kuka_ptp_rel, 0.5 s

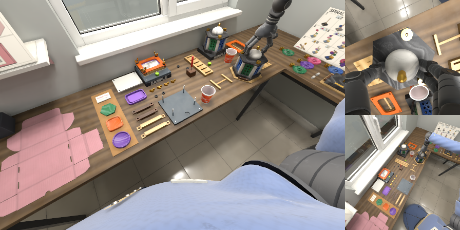R joints 118 53 -135 69 -75 23 16, 828 -704 154, 0 0 -100, 8 100 0, 75, tips 0 -52 176, 15 47 178, -15 45 178. Torso joints 605. Base. Camera 126 -22 649, 55 -10 -83, -19 -98 0

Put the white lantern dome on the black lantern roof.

PTP_REL {A1 2.17, A2 0.14, A3 0.39, A4 0.63, A5 -2.42, A6 0.07, A7 -0.40}
GRIP(89.0)
SET_thumb({thumb_x 0.0, thumb_y -17.9, thumb_z 0.6})
SET_index({index_x 0.0, index_y 17.5, index_z 0.6})
SET_middle({middle_x 0.0, middle_y 16.9, middle_z 0.4})
